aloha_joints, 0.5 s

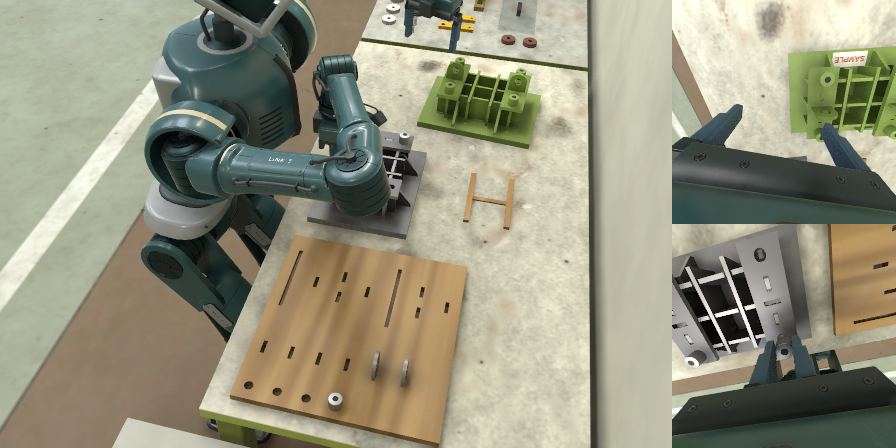R joints 103 15 -86 129 -76 88 114, 245 -8 978, 1 -1 -100, 0 -100 1, 22. L joints 0 115 2 108 -66 84 -94, 359 440 1019, -1 1 -100, 93 -36 -1, 110. Torso joints 346. Base. Camera 500 -1037 1875, -17 68 -71, 97 25 0
[0.000, 2.004, 0.028, 1.892, -1.155, 1.471, -1.636, 1.00, 1.804, 0.260, -1.500, 2.244, -1.321, 1.542, 1.987, 0.20, 0.346, 0.000, 0.000, 0.000]

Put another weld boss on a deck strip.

[0.001, 2.004, 0.027, 1.892, -1.155, 1.471, -1.637, 1.00, 1.790, 0.240, -1.520, 2.237, -1.349, 1.524, 1.997, 0.00, 0.346, 0.000, 0.000, 0.000]
